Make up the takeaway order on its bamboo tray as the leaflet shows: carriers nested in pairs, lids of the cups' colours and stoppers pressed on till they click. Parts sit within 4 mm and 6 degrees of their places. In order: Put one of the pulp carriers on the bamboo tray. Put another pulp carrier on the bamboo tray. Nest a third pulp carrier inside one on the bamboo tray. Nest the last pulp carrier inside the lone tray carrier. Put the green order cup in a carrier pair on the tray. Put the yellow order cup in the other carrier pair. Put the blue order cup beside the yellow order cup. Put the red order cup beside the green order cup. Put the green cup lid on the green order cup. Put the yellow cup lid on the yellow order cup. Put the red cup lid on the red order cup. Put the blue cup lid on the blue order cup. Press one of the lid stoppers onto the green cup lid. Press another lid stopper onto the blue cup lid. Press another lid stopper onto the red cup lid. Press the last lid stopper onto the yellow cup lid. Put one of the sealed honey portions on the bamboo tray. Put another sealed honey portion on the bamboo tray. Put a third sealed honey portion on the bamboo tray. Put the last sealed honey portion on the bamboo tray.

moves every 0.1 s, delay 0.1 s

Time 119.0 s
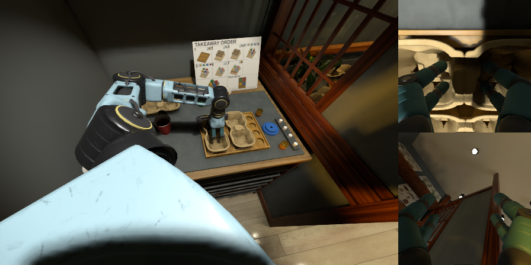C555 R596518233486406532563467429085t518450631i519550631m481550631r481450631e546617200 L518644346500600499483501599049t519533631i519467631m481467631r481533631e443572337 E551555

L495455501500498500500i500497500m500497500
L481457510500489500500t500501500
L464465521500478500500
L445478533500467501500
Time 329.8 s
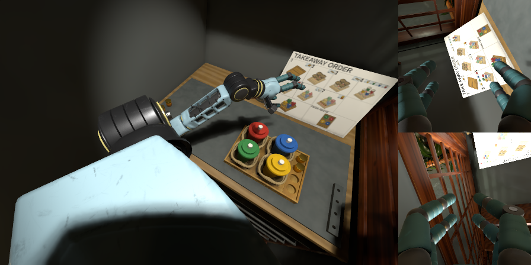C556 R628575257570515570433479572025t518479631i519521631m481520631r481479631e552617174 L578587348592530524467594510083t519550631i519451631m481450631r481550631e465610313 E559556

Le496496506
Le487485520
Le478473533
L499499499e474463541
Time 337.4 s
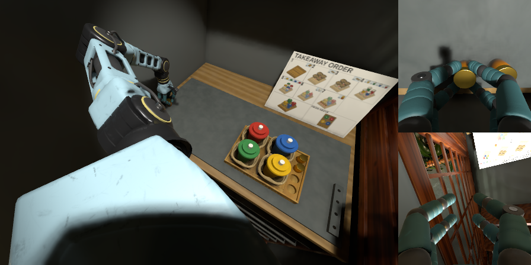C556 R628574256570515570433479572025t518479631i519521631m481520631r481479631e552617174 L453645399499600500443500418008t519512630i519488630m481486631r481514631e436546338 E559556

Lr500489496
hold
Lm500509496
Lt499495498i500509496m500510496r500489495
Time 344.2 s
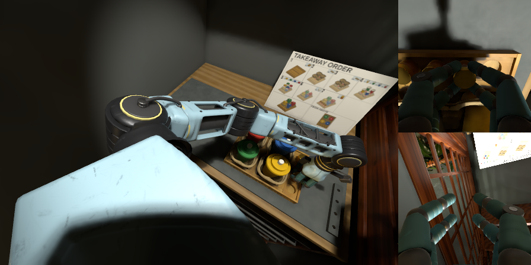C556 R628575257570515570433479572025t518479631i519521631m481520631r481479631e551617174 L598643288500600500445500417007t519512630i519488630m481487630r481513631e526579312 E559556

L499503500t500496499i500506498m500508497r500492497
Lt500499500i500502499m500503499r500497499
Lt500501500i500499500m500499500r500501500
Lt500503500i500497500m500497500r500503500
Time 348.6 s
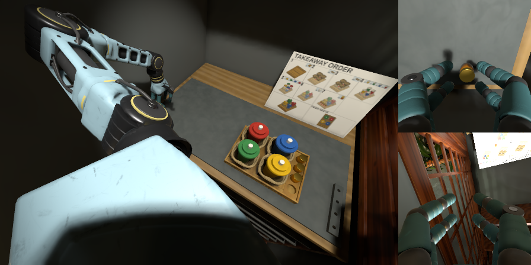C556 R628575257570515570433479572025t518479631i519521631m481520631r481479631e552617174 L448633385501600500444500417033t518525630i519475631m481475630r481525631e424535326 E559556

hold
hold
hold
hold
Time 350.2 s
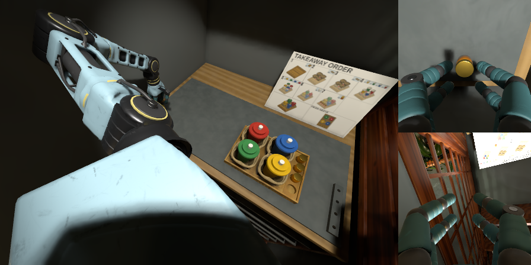C556 R628575257570515570433479572025t518479631i519521631m481520631r481479631e552617174 L445640386500600500443500418033t518525630i519475631m481475630r481525631e425538328 E559556

L500519498
hold
hold
hold
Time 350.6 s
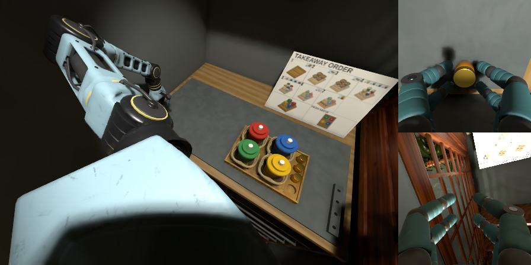C556 R628575257570515570433479572025t518479631i519521631m481520631r481479631e552617174 L445645386500600500443500418033t518525630i519475631m481475630r481525631e427540330 E559556

Lt500496500i500504500m500504500r500495500
hold
Li500504500
Lt500497500i500504500m500504500r500495500
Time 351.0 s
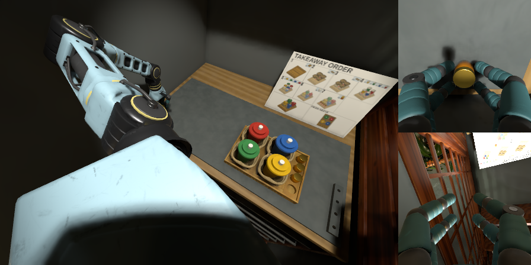C556 R628575257570515570433479572025t518479631i519521631m481520631r481479631e552617174 L445645386500600500443500418026t518521630i519479631m481478630r481521631e427541330 E559556

Lt500497500i500504500r500495500
Lt500497500i500504500m500504500
Lt500497500i500504500r500495500
Lt500497500i500504500m500503500r500495500
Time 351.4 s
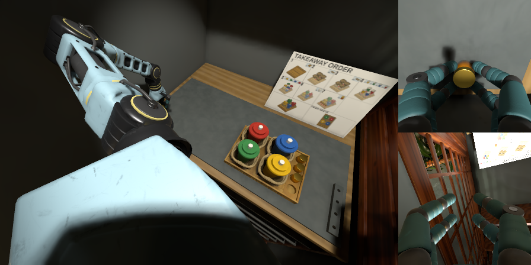C556 R628575257570515570433479572025t518479631i519521631m481520631r481479631e552617174 L445645386500600500443500418019t518518630i519483631m481482630r481516631e427540330 E559556

Lt500497500i500504500m500503500
Lt500502501i500504500m500503501r500501500
Li500499500m500501501r500501500
Lt500498500i500504499m500503499r500494498
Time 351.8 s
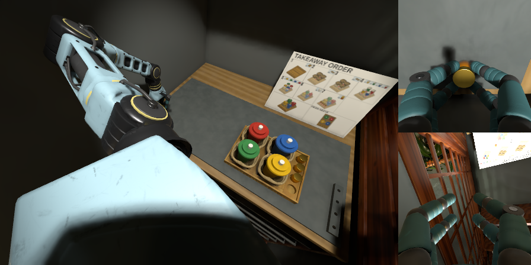C556 R628575257570515570433479572025t518479631i519521631m481520631r481479631e552617174 L445645386500600500443500418016t518518631i519485631m481484631r481516631e427540330 E559556

Lt500493498i500509497m500508497r500488496
Lt500492497i500511496m500510496r500487495
Lt500493498i500511496m500510496r500487495
hold
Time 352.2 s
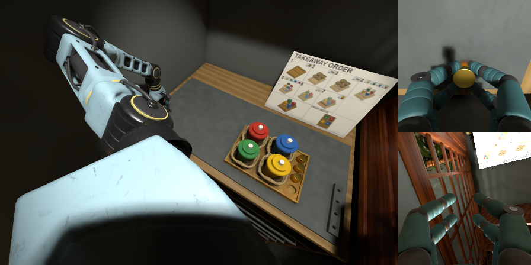C556 R628575257570515570433479572025t518479631i519521631m481520631r481479631e552617174 L445645386500600500443500418010t518513630i519487631m481486630r481513631e427540330 E559556

Li500511496
Lt500498499i500508497m500506498r500491497
hold
hold
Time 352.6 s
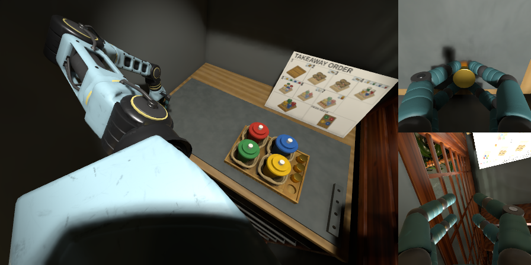C556 R628575257570515570433479572025t518479631i519521631m481520631r481479631e552617174 L445645386500600500443500418010t518513630i519487631m481486630r481513631e427541330 E559556

L500491499
L501480498
L506460496e488486485
L512443492
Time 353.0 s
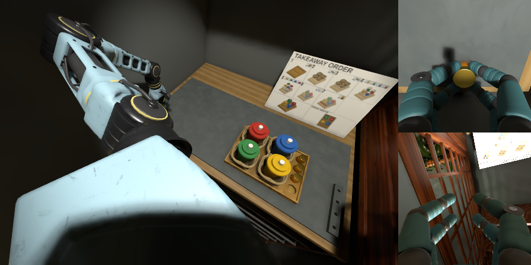C556 R628575256570515570433479572025t518479631i519521631m481520631r481479631e552617174 L446640385500600500443500418010t518513630i519487631m481486630r481513631e425538328 E559556

L525432487t500496499i500509497m500507498r500489496
L537430481i500510496m500508497r500488495
L551436475t500495499i500511496m500510497r500487495
L561446470t500495498
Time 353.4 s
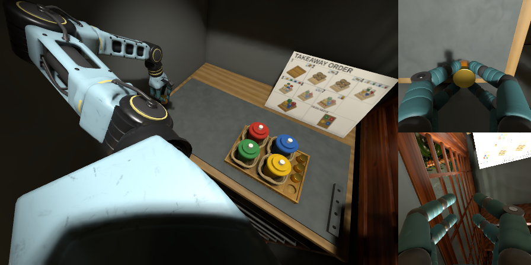C556 R628575257570515570433479572025t518479631i519521631m481520631r481479631e552617174 L456619381500600501443501418009t518513630i519487631m481486630r481512631e422530321 E559556

L570458466i500512495r500487495
L575469463t500495498m500510496
L579479461i500511496
L581486461
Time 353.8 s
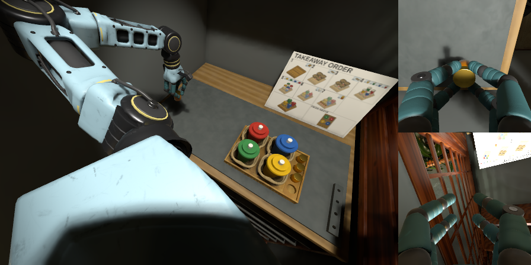C556 R628575257570515570433479572025t518479631i519521631m481520631r481479631e552617174 L479608371499600501443500418009t519513630i519487631m481486630r481512631e424529323 E559556

L582492460
L581496459
L580499456500499499500
L579500454
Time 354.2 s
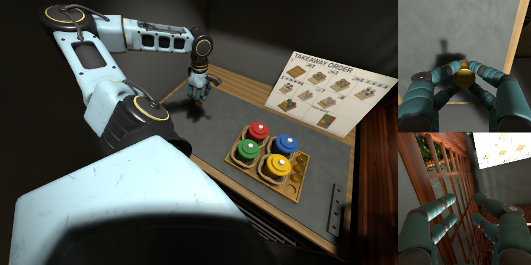C556 R628575257570515570433479572025t518479631i519521631m481520631r481479631e552617174 L501606360499600500443500418009t519513630i519487631m481487630r481512631e430535332 E559556

L578500452
L576500450e569566527
L574500446e578560518
L572499443e583551509
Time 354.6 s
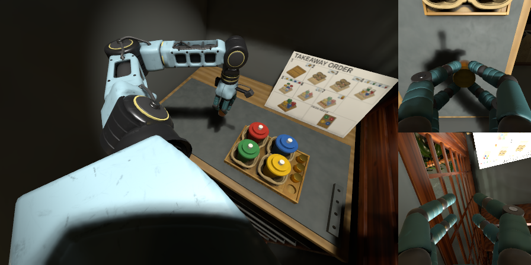C556 R628575257570515569433479572025t518479631i519521631m481520631r481479631e552617174 L526607346499600500444500417009t519513630i519487631m481487630r481512631e447555343 E559556

L570499439e585541501
L568499437500500499500e583524496
L565499435e582508491
L562500433e579496487
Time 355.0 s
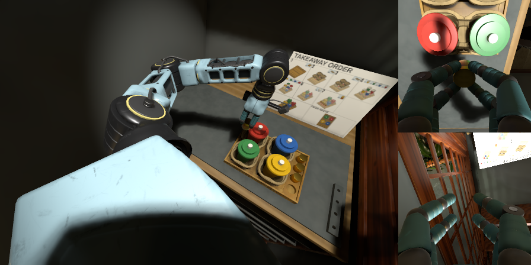C556 R628575257570515569434479572025t518479631i519521631m481520631r481479631e551617174 L551607325499600500444499417009t519513630i519487631m481487630r481512631e480570345 E559556

L560500432e577493480
L559500431e575494472
L558501430500500499500e572496464
L558502430
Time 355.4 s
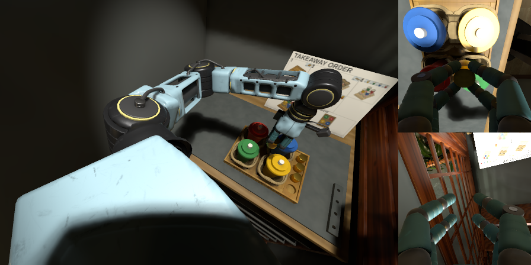C556 R628575257570515569434479572025t518479631i519521631m481520631r481479631e551617174 L570607304499600500444499417009t519513630i519487631m481487630r481512631e504568338 E559556

L557506430
L555513432
L547526440
L536540451i501512495m501509496r501487495
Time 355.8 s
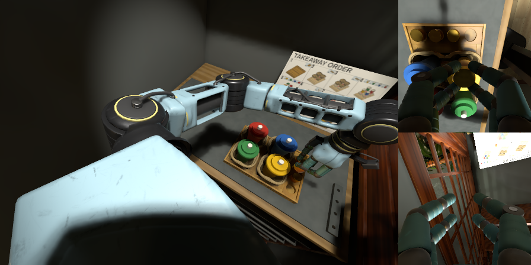C556 R628575257570515569434479572025t518479631i519521631m481520631r481479631e551617174 L588611283498600500445499417009t519513630i519487631m481487630r481512631e524568321 E559556

L518555471
L502563489
L493557502e491523500
L490544506
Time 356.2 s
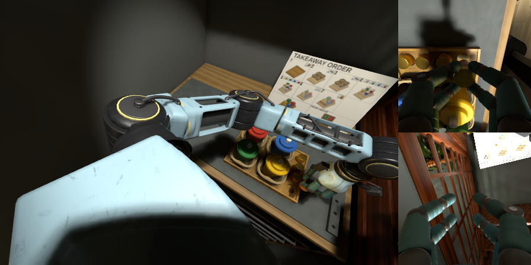C556 R628575257570515570433479572025t518479631i519521631m481520631r481479631e551617174 L593629276499600500445500417009t519513630i519488631m481487630r481512631e526575314 E559556

L492527506
L495513503t499496499i501512495m501509496r501486494
Lt499497499i501510496m501508497r501488495
Lt499498500i501508497m501506498r501490496
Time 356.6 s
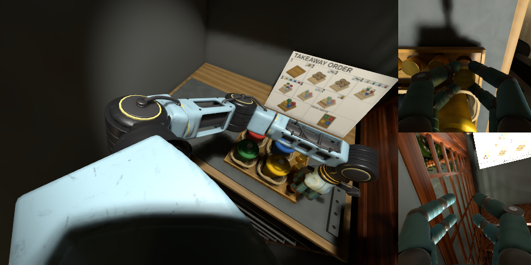C556 R628575257570515570433479572025t518479631i519521631m481520631r481479631e551617174 L591635277500600500444500417009t518513630i519488631m481487630r481512631e524577315 E559556

Li501508497m501506498r501490496
Li501508497m501506498r501490496
Lt500497499i501508497m501506498r501490496
Li501509497m501506498r501490496
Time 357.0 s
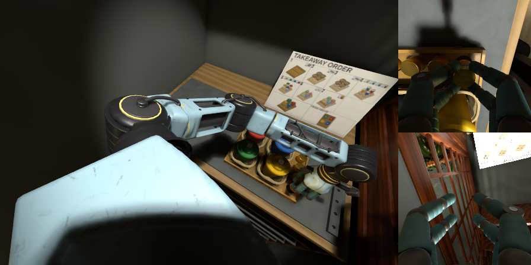C556 R628575257570515570433479572025t518479631i519521631m481520631r481479631e551617174 L591635277500600500444500417010t518513631i519487631m481486630r481512631e524578315 E559556

L498500501i501509497m501506498r501490496
hold
hold
L498499501i501509496m501506498r501490496
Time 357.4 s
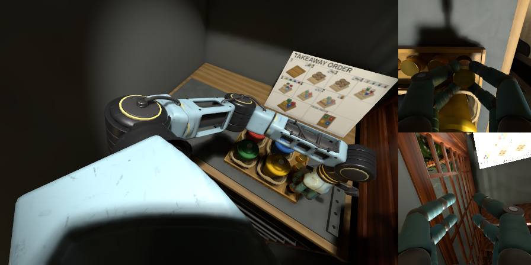C556 R628575257570515570433479572025t518479631i519521631m481520631r481479631e551617174 L591635278500600500444500417010t518513631i519487631m481486631r481512631e524578315 E559556

Li501509496m501506498r501490496
Li501509496m501506498r501490496
Li501509497m501506498r501490496
Li501509497m501506498r501490496
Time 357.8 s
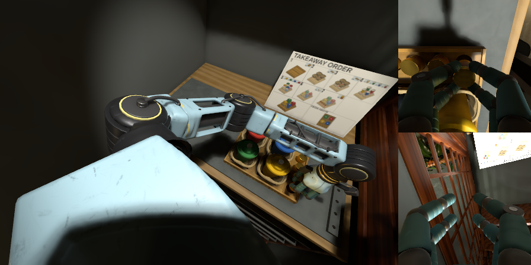C556 R628575257570515570433479572025t518479631i519521631m481520631r481479631e551617174 L591635278500600500444500417010t518513631i519487631m481486631r481512631e524578315 E559556

L499503500500499500500i501509497m501506498r501490496
L499510500i501509497m501506498r501490496
L499516500i501509496m501506498r501490496
L499520500i501509496m501506498r501490496
